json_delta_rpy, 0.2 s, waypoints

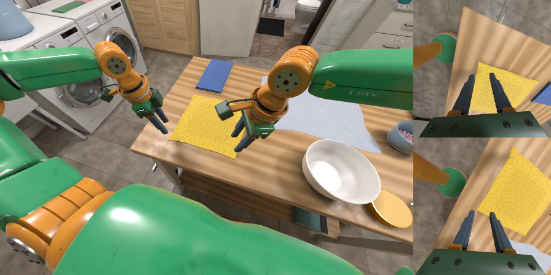R 333 5 120, 3 17 -99, 90 42 10, 35. L 338 244 88, 11 -15 -98, 91 42 4, 35. Camera 118 24 464, 50 17 -85, 32 -95 0

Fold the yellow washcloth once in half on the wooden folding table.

{"right": {"position": {"x": 8.9, "y": -1.3, "z": -60.0}, "rotation": {"roll": 3.1, "pitch": 1.5, "yaw": -23.0}}, "left": {"position": {"x": 7.0, "y": -14.6, "z": -28.0}, "rotation": {"roll": -0.8, "pitch": -3.8, "yaw": -23.2}}}
